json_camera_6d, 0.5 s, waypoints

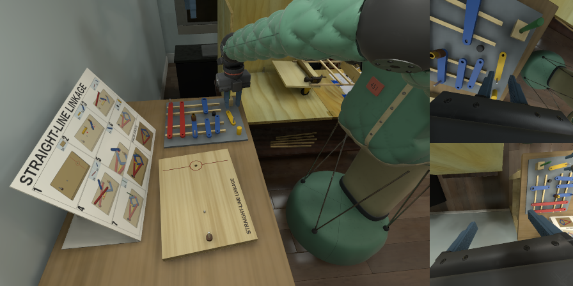R -95 -514 879, 2 71 70, 26 68 -69, 110. L 65 -147 850, 2 71 70, 97 -19 17, 32. Camera 576, -1 -71 -71
{"right": {"position": [-0.095, -0.514, 0.879], "rotation": [0.966, -0.195, 0.172, 0.260, 0.677, -0.688], "gripper": 0.110}, "left": {"position": [0.065, -0.147, 0.850], "rotation": [-0.257, -0.677, 0.690, 0.966, -0.194, 0.170], "gripper": 0.032}}

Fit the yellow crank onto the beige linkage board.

{"right": {"position": [-0.095, -0.514, 0.879], "rotation": [0.966, -0.194, 0.173, 0.260, 0.678, -0.688], "gripper": 0.110}, "left": {"position": [0.063, -0.105, 0.889], "rotation": [-0.258, -0.676, 0.691, 0.966, -0.194, 0.170], "gripper": 0.029}}
